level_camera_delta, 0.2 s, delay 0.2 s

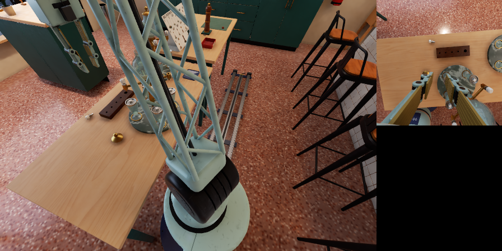R -424 353 619, 2 100 0, 55 -1 83, 40. Base. Camera 727, 0 78 62, 100 0 0

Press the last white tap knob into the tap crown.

R448562499501549502500 B500500500
